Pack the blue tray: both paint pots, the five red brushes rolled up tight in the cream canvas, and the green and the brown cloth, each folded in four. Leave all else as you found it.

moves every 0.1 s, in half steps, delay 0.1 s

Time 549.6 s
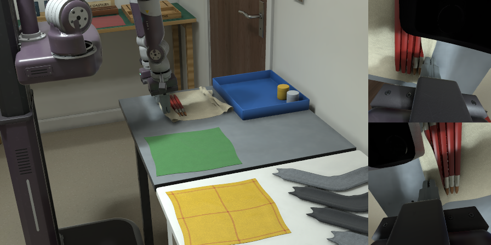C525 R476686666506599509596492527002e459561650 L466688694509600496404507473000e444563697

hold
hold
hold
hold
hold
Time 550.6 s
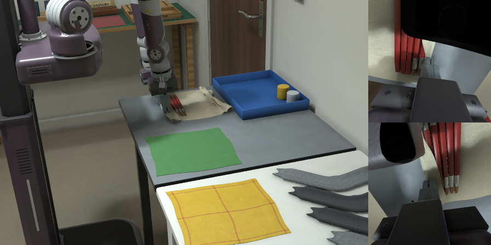C525 R476686666506599509596492526002e460561650 L466688694509600495404507473000e444563698

R498506499499498504500
R498500499
R495498497
R491498496
R491502496
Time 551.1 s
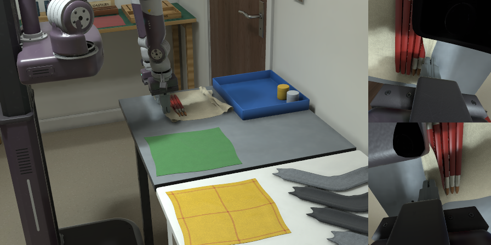C525 R475686665504600508596494527002e460560650 L467688694509600495404507472001e444563698

R494510498
R500512500
R503514502501500503500
R506514502
R503514502
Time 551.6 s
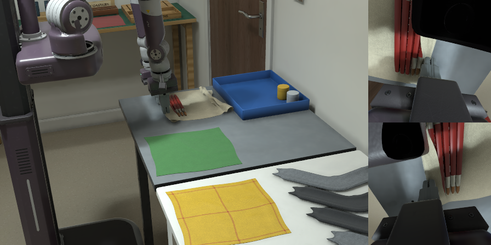C525 R475686665504600509596494527001e460561650 L466688694509599495404507472001e444563698

R503514502
hold
hold
hold
R502512501 L502496501
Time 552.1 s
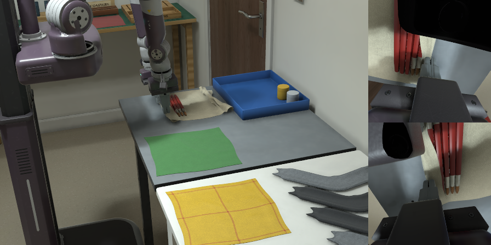C525 R475686666504600508596494527001e461561651 L466688694509599495404507472001e444563698

R502508501 L500492500
R502500501 L500486500
R503492499501498503500 L499480497
R505488492 L499480490500502500500
R506488483499500502500 L499488483
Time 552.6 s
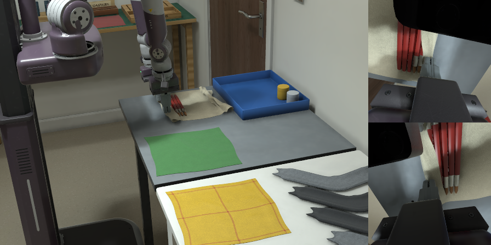C525 R476685665502600508596496528002e462559650 L467684693509600495404507473001e443560697

R509492475499500502500 L501494477
R513496473498500503500 L503498473
R513498473 L504498472
R513500473498500503500 L507498471
R511498472 L504498472
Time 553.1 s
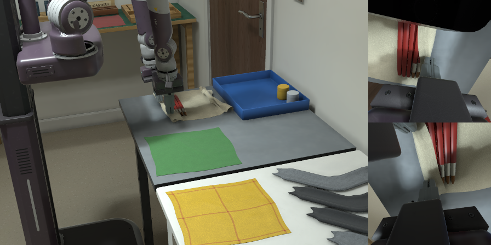C525 R480684658500600507596498528002e466558646 L468683687509600496404507473001e446559692

R511498472496500502500 L504500472
R512500474 L503500473
R511504476499500502500 L504500476
R506510483499500502500 L502502482
R502516489 L500504488
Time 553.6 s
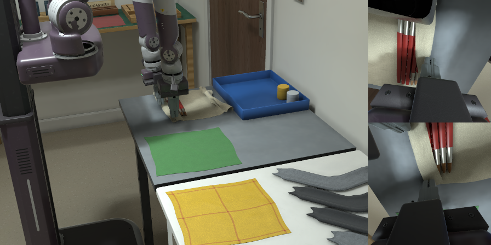C525 R483685652497600506596501528002e471559643 L469684680509600496404507473001e448559687

R502516497 L499504494
R500510500 L498502499
hold
hold
hold
L498500499
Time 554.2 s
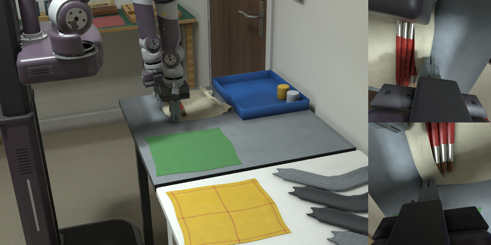C525 R483687652498600505596501528002e472561643 L469685680509600495404507473001e448560686

L499502497499500502500
R497500501 L499506497
R497502501499502497500 L499508497
R499502502 L498510496
R498502503 L497508498
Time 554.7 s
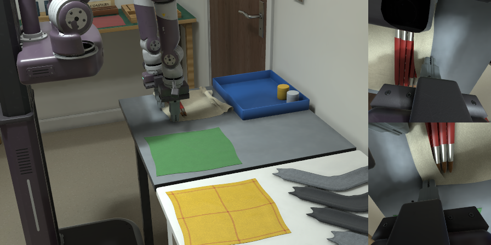C525 R483688652499600505596500527002e471561643 L470686679508600495404506473001e449561686

R496504502 L498506499
R497504501 L500504500
hold
hold
hold
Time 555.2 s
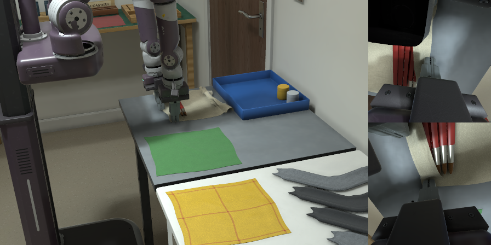C525 R483688652499600505596500527002e471562643 L470688679508600495404506473001e449563686

hold
L502500501
L505500503499498497500
L507502504
L508502505
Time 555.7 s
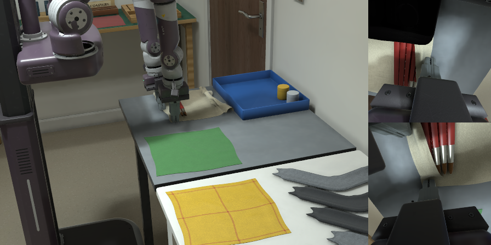C525 R483688652499600505596500527002e471562643 L471688679509599495404507472001e448563686

L508502503
L503502502
L500504500
L500502500
L502500501500500500509
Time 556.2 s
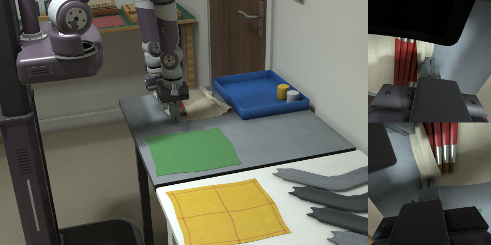C525 R483688652499600505596500527002e471562643 L472688680509599495404507472001e449564687

L503500502
L506500502500500500506
L508500503
L508500503500500500507
L511500502500500500500
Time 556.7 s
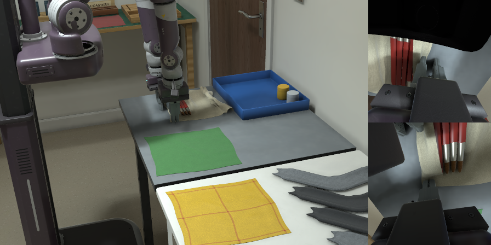C525 R483688652499600505596500527002e471562643 L473688680508600495404506472024e452563687

L508500503499500502506
L508500503499500502500
L508500503499500502507
L509500504
L508500503500500500507
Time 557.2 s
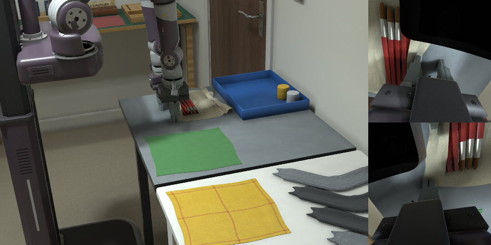C525 R483688652499600505596500527002e471562643 L475688681506600494404504472038e455563688

L508500503500500500500
L508500503500500500506
L509500504500500500500
L508500503500500500507
L508500503
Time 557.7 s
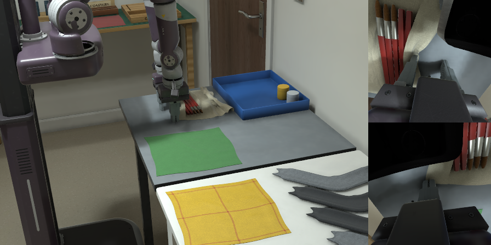C525 R483688652499600505596500527002e471562643 L478688681504600494404502472059e457563688

L508500503500500500506
L511500502
L509500501501500498507
L509500501
L508500503500500500507
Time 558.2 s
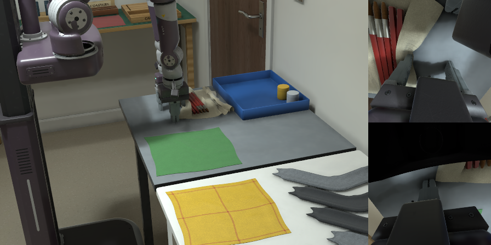C525 R483688652499600505596500527002e471562643 L479688682504600494404502472073e460563688

L509500504
L508500503
hold
hold
hold
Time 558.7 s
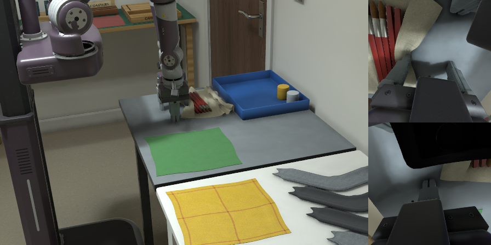C525 R483688652499600505596500527002e471562643 L481688682503600494404501472080e461564689

hold
R498496499 L498496499499500497494
R497490501 L498490499499500497479
R499484502 L496482499501502498500
R499480504 L493476503501502498488
